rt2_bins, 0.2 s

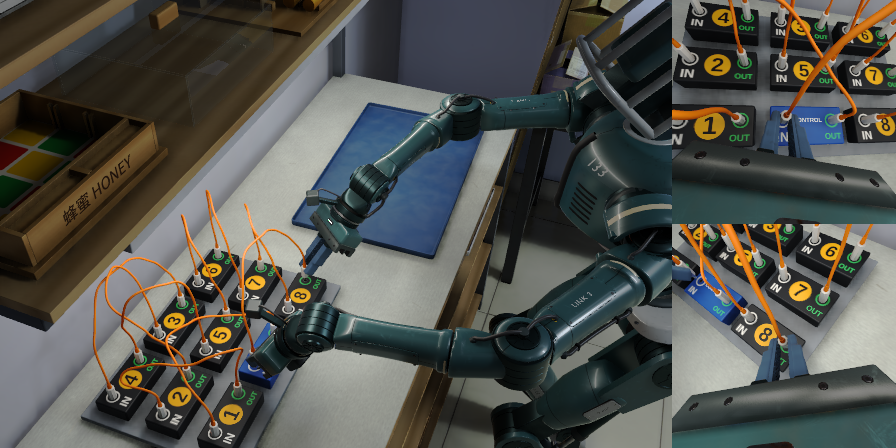R 639 130 903, 53 35 -77, 56 -83 1, 12. L 693 363 898, 58 -27 -77, -43 -90 0, 13. Base. Camera 451 1127 1882, 10 -75 -65, -99 -13 0

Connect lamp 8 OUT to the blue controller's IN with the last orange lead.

0 127 127 123 128 128 128 255 128 127 123 128 128 128 255 128 128 128
